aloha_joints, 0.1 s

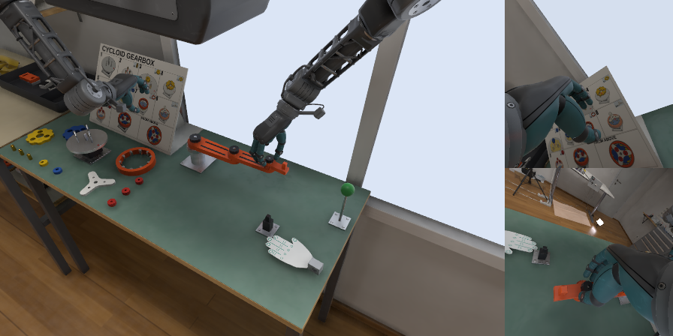R joints 67 9 -137 74 -45 39 63, 286 -31 934, 1 1 -100, -87 50 0, 29, tips 16 24 124, 24 68 125, 6 68 125, -10 40 65. L joints -10 72 -79 109 -66 -81 143, 221 398 1018, 50 15 -85, -81 -25 -53, 52, tips 15 -14 124, 24 -81 126, 7 -80 125, -10 -40 66. Torso joints 683. Base. Camera -370 -406 1555, 63 41 -66, 55 -84 0
[-0.176, 1.249, -1.385, 1.910, -1.159, -1.419, 2.501, 0.54, 0.015, -0.014, 0.124, 0.024, -0.081, 0.126, 0.007, -0.080, 0.125, -0.010, -0.040, 0.066, 1.175, 0.152, -2.384, 1.298, -0.788, 0.675, 1.104, 0.30, 0.016, 0.024, 0.124, 0.024, 0.068, 0.125, 0.006, 0.068, 0.125, -0.010, 0.040, 0.065, 0.683, 0.000, 0.000, 0.000]

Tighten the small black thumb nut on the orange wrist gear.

[-0.176, 1.250, -1.385, 1.912, -1.159, -1.419, 2.501, 0.54, 0.015, -0.013, 0.124, 0.024, -0.081, 0.126, 0.006, -0.080, 0.125, -0.010, -0.040, 0.066, 1.093, 0.082, -2.260, 1.176, -1.070, 1.005, 0.950, 0.29, 0.015, 0.025, 0.124, 0.024, 0.066, 0.125, 0.006, 0.066, 0.125, -0.010, 0.040, 0.065, 0.682, 0.000, 0.000, 0.000]
